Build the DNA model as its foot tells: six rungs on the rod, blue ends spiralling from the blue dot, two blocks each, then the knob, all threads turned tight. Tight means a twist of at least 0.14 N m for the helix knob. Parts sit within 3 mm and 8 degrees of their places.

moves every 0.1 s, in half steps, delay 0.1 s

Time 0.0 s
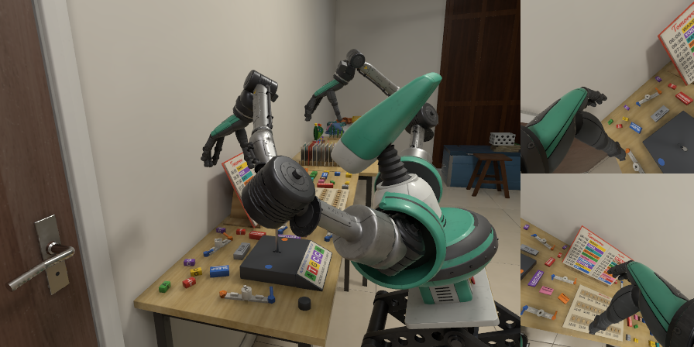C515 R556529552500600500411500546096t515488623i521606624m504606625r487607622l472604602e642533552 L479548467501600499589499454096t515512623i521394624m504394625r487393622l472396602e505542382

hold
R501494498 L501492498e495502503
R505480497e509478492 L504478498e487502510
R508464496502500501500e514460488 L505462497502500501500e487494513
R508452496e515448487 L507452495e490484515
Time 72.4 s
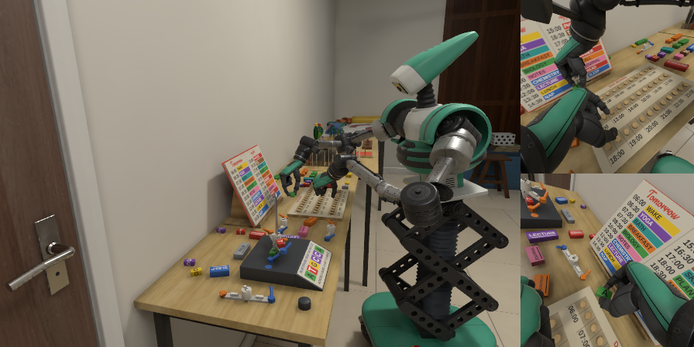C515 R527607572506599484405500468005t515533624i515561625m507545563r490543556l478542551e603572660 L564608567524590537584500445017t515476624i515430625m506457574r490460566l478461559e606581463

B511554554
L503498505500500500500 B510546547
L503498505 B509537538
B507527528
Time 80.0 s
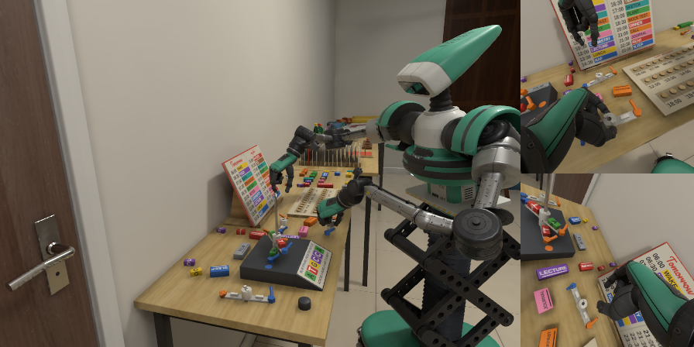C515 R517593548497600503408498462016t515525624i516569625m506543574r490540566l479539559e583561627 L558616525516590540593500463011t515473624i515437625m507457571r490460563l479461556e621587427

R529488622513494503500 L463418433500458500500m500500497l500500498e502468471
R529488619513496503500 L457416423500452500500m500500497r500500497l500499498e501468473
R526492619513496506500 L456418420501450498500
R522494621513496506500 L455416419501448498500m500500497r500499497l500499498
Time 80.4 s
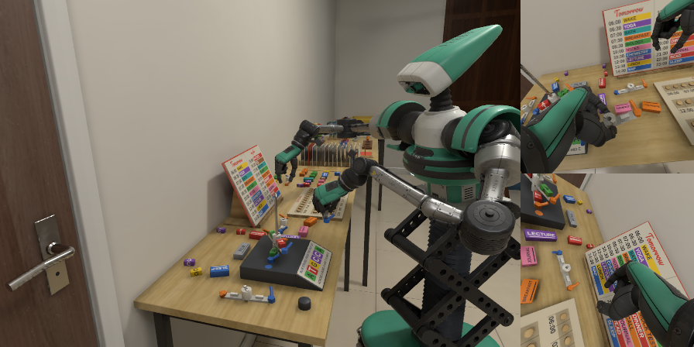C515 R523590575493599513409499458016t515525624i516569625m506543574r490540566l479539559e600551643 L549599511502590543600500494011t515473624i515437625m507456568r490460560l479460554e621580421

R516500622512496504500 L455416419500448500500
R511506618512496504500 L457420423500450500500m500500497l500499498
R506508599512496504500 L464434436500458500500m500499498r499499498
R502510575509498502500 L470450451500468500500
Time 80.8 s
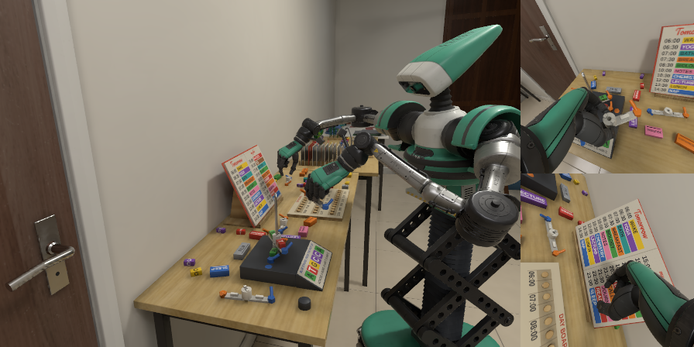C515 R526591602488597521411499455016t515525624i516569625m506543574r490540566l479539559e620539652 L539581493486590542595500532011t515473624i515437625m507456564r490459557l478459552e619574419

R499510566506498502500 L472458458500472500500
R499510563506498502500e526464500 L474460462500476500500m500499499r500498499
R500508548506500502500e513440493 L479470471500480500500
R498506534503500502500e500424484 L483478476500484500500e486482502
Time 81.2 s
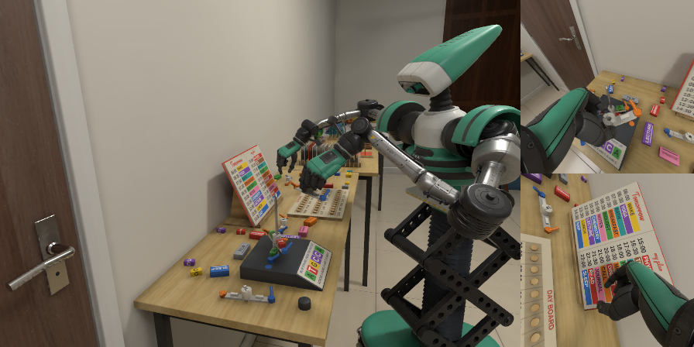C515 R526593616486596526411500454016t515525624i516569625m506543574r490540566l479539559e627532652 L533572484478590538587500550012t515473624i515437625m507455563r490457556l478458551e615570419

R497506526503498502500e492422478 L485482480500488500500
R496506528503498502500e487420472 L484482482500488500500
R499508530e478416463 L484482482500486500500
R498508529503498500500e468412450 L484482482498486499500
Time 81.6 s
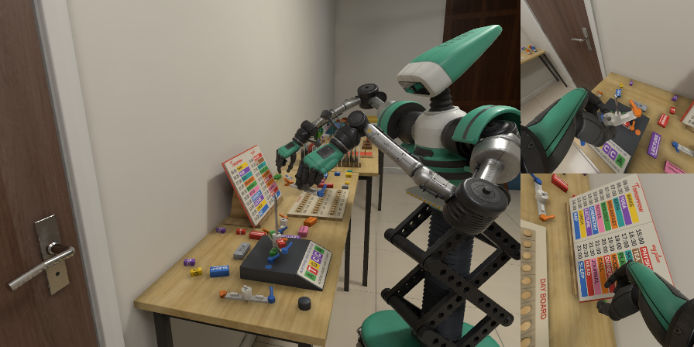C515 R525594623484595528412499453016t515525624i516569625m506543574r490540566l479539559e626516648 L529568480474590536581500559012t515473624i515437625m507455563r490457556l478458551e612566420

R499506524504498501500e459416439 L484480482499488502500
R499506514e462436445 L487486485499490502500
L493492492500494500500
R500500503
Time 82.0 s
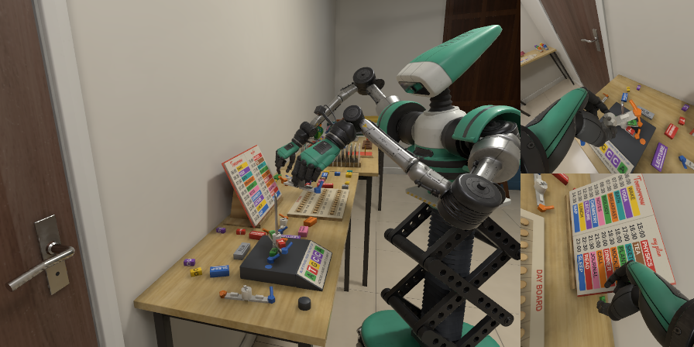C515 R524596627484594530412500452016t515525624i516569625m506543574r490540566l479539559e618498636 L525565476471590533576500565012t515473624i515437625m507455563r490457556l478458551e610564421

L502498501
hold
Lt502489497
hold
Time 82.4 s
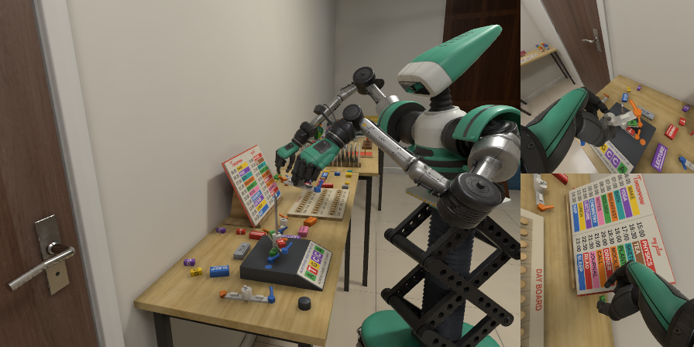C515 R524596628484594529412500452016t515525624i516569625m506543574r490540566l479539559e618498636 L525564477471590533576500565012t515473624i515437625m507455563r490457556l478458551e609564421

L500500497
hold
hold
L484498495500492500500
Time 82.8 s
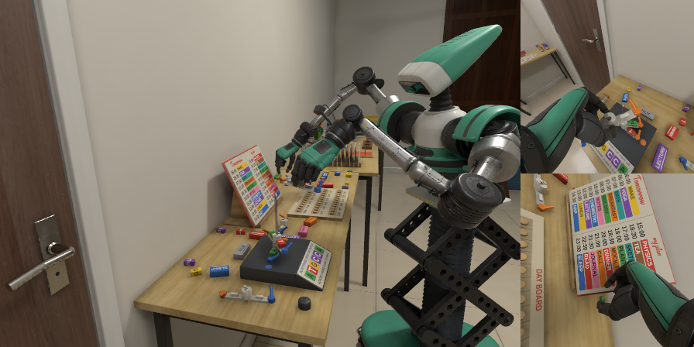C515 R524596628484594530412500452016t515525624i516569625m506543574r490540566l479539559e618498636 L525564476471590533576500565012t516473624i515437625m507455563r490457556l478458551e609564421

L463496492500482500500
L447496489500476500500
L441496487500474500500
L451504487500480500500
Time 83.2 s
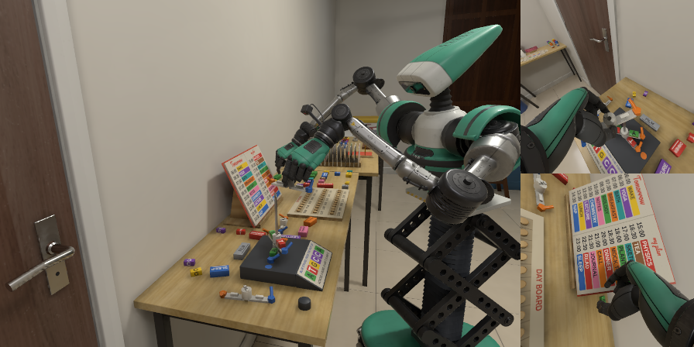C515 R524596628484594530412500452016t515525624i516569625m506543574r490540566l479539559e618498636 L516564474467590529566500575012t516473624i515437625m507455563r490457556l478458551e605563425

L466510491500490500500
L484508495500496500500
hold
hold
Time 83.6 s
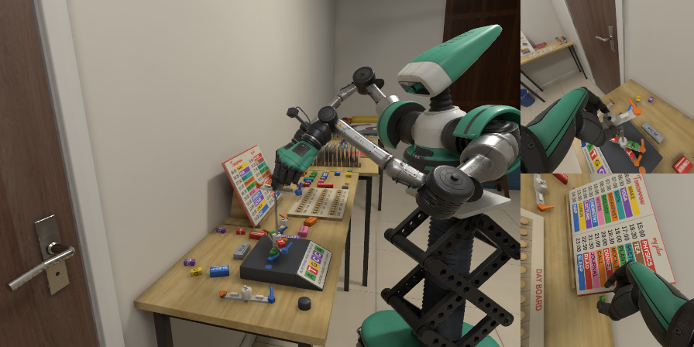C515 R524596628484594530412500452016t515525624i516569625m506543574r490540566l479539559e618498636 L510565472466590526560500580012t516473624i515437625m507455563r490457556l478458551e601562430

L502500501
hold
hold
L500500503
L498500506500502500500
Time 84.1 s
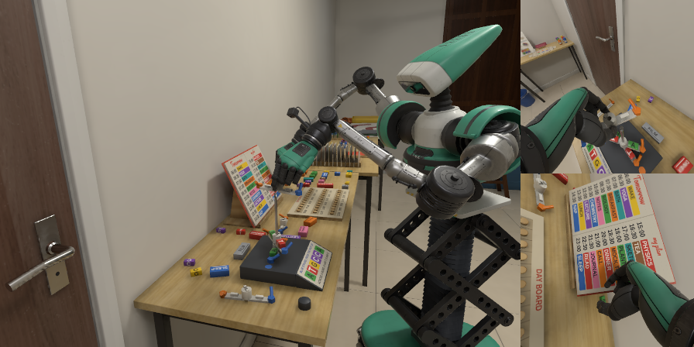C515 R524596628484594530412500452016t515525624i516569625m506543574r490540566l479539559e618498636 L510565472465590526560500580012t516473624i515437625m507455563r490457556l478458551e601562430

L497502510500504500500
L497502510500504500500
L497502510500504500500
L497500510500504500500
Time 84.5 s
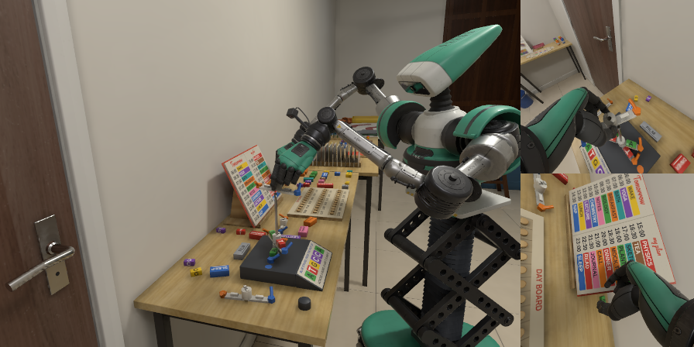C515 R524596628484594530412500452016t515525624i516569625m506543574r490540566l479539559e618498636 L509566474466590527562500578012t516473624i515437625m507455563r490457556l478458551e600562431

L497500510500504500500
L497502510500504500500
L497502510
L499504507498502499500
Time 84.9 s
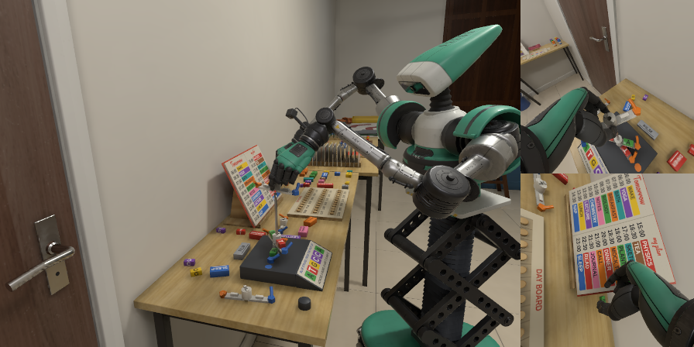C515 R524596628484594530412500452016t515525624i516569625m506543574r490540566l479539559e618498636 L509566476467590528564500577012t516473624i515437625m507455563r490457556l478458551e600562432

L500506503
L501508498
L501510498t499489497
L500510500
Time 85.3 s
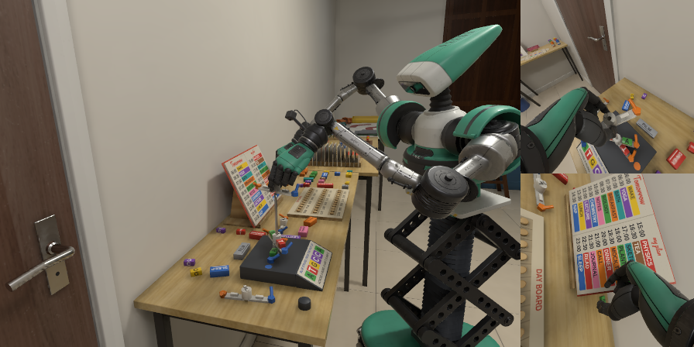C515 R524596628484594530412500452016t515525624i516569625m506543574r490540566l479539559e618498636 L509568477468591528565500576012t516473624i515437625m507455563r490457556l478458551e600562432

L500510500
L500514500500500500500
L499516502t500491498i501508498l500500499
L500510500t500495499i500505499
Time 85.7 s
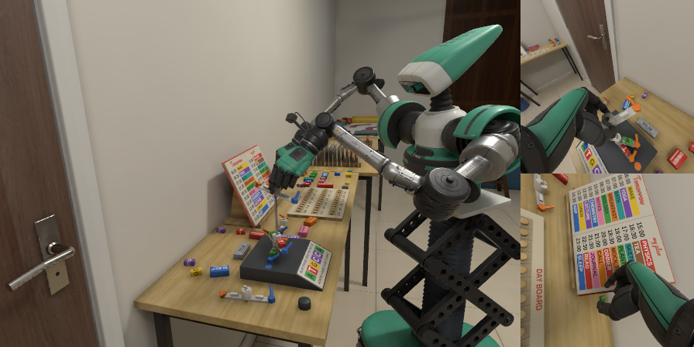C515 R524596628484594530412500452016t515525624i516569625m506543574r490540566l479539559e618498636 L509570477468590528565500576012t515472624i515437625m507455563r490457556l478458551e600564432

L501508498t500496499i500504499m500501502r500501501l501500501
L501508498m500501503r500501502l501501502
L501510498r500501503
L501510498t500494499l500501502
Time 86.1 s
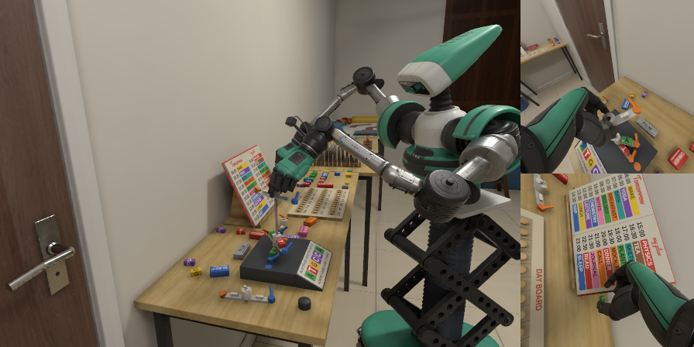C515 R524596628484594530412500452016t515525624i516569625m506543574r490540566l479539559e618498636 L508572477467590528565500576012t516473624i515436625m507456564r490458557l478459552e601565432

L501508498t499493499i501506499l500500501e503498492
Re498496493 L501504498t499492498i501507498r500500499l500499500
L501500498t499490498i501508498m500500499l500499499
R501498498502500501500 Li501509497m500499498r500499498l500499498
